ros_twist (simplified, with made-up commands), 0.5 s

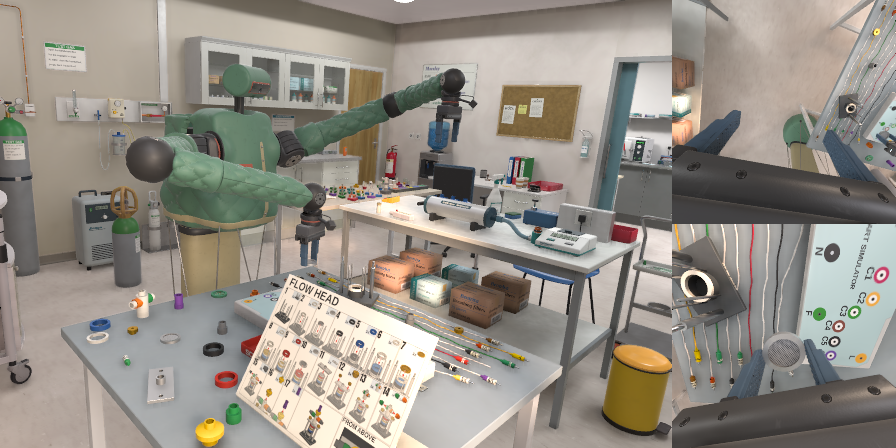R 602 -131 157, 0 -1 -100, 23 -97 1, 52. L 743 433 547, 0 0 -100, 0 -100 0, 110. Base. Camera 1641 -1220 642, -63 74 -23, 75 66 5

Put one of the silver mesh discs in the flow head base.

right_twist: {linear: {x: 0.114, y: 0.239, z: 0.066}, angular: {x: 0.01, y: -0.01, z: 0.22}}
right_gripper: {position: 0.046}
left_twist: {linear: {x: -0.001, y: 0.000, z: 0.000}, angular: {x: 0.00, y: 0.00, z: 0.00}}
left_gripper: {position: 0.110}
cmd_vel: {linear: {x: 0.000, y: 0.000}, angular: {z: 0.000}}
